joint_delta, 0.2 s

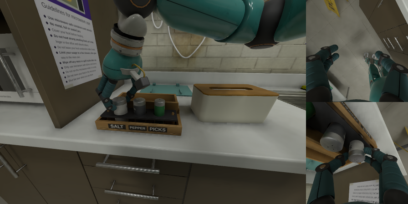R joints 71 55 -58 121 58 -86 -23, 474 -130 951, 44 7 -90, -18 98 -1, 32, tips 0 -27 145, 12 23 147, -12 22 146. L joints 59 126 -34 135 -67 75 -42, 301 379 1113, 26 7 -96, 18 -98 -2, 90, tips 0 54 145, 12 -53 146, -12 -53 147. Torso joints 484. Base. Head -34 24. Camera 185 -52 1074, 76 -51 -41, -56 -83 0

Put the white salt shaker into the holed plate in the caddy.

R500503501500504505489501t500499500i500502500m500501500 L500500500500500500500499t500501500i500500500m500500500
